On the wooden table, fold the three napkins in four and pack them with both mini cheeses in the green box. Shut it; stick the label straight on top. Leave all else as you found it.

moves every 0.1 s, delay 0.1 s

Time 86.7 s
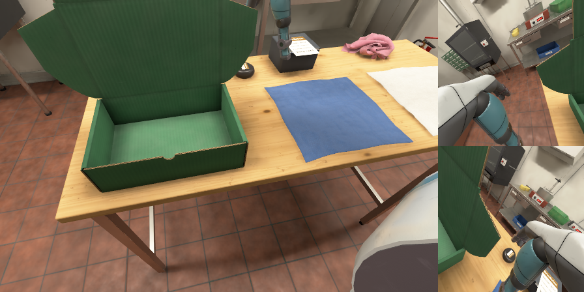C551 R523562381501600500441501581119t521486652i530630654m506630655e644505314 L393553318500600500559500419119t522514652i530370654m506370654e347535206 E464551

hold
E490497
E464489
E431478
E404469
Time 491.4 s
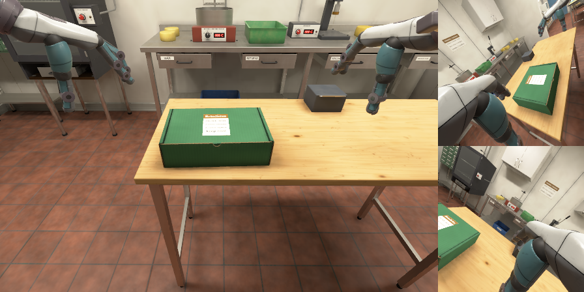C537 R574550369495597525483474595119t521486652i530628654m506630654e657555261 L429550364509599511436514424119t522514652i530372654m505370655e335537260 E500537

hold
hold
hold
hold
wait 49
done
